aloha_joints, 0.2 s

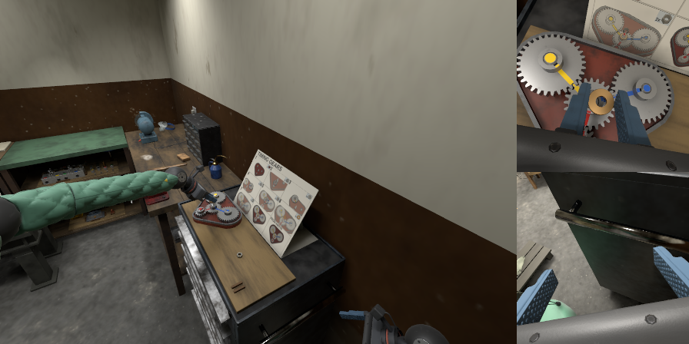R joints -17 28 -2 128 68 -67 128, 515 -202 9, 35 74 -57, 92 -40 4, 110. L joints 78 44 -95 75 -74 36 -31, 1000 267 112, 43 -52 -74, -77 -64 0, 29. Torso joints 905. Base. Camera 154 7 730, 87 5 -49, 6 -100 0
[1.365, 0.776, -1.660, 1.311, -1.288, 0.628, -0.547, 0.26, -0.299, 0.493, -0.027, 2.227, 1.179, -1.161, 2.226, 1.00, 0.905, 0.000, 0.000, 0.000]

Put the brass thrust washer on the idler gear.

[1.350, 0.761, -1.648, 1.273, -1.276, 0.631, -0.577, 0.00, -0.300, 0.493, -0.026, 2.228, 1.180, -1.160, 2.226, 1.00, 0.905, 0.000, 0.000, 0.000]
